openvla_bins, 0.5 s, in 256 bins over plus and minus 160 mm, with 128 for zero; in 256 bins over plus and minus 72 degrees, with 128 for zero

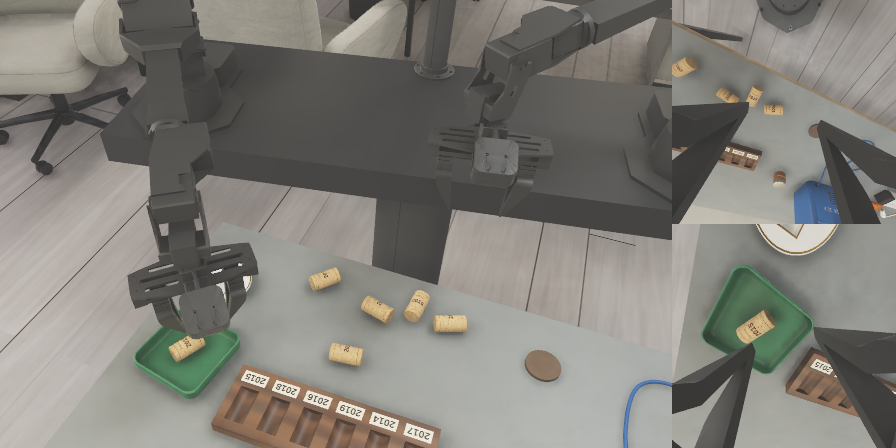R -171 127 758, 1 73 68, 93 -25 26, 57. L 189 -24 773, -2 80 60, 98 13 -14, 66. Camera 685, 1 -73 -69

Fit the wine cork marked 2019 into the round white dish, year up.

182 110 133 127 173 161 229 229 168 112 122 127 130 255
